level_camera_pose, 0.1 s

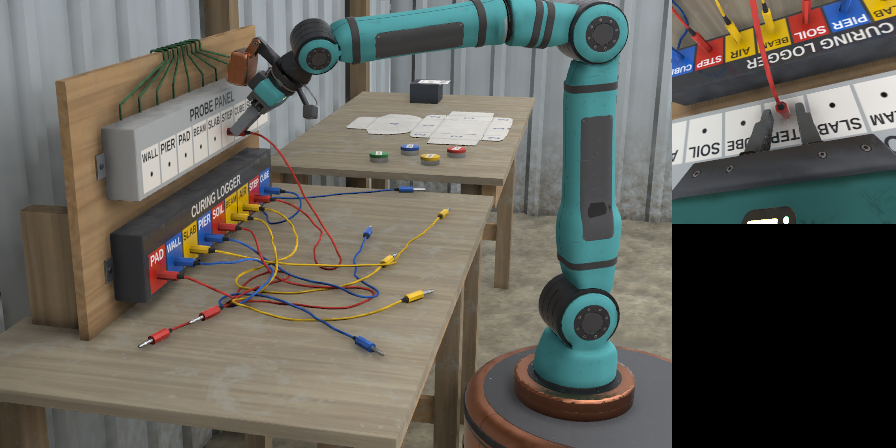R -191 380 1866, -67 72 19, -27 0 -96, 32. Camera 637, 0 30 95, 100 1 0
R452595717433572519473500404032

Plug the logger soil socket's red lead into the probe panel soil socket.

R455589709431572510486500401032
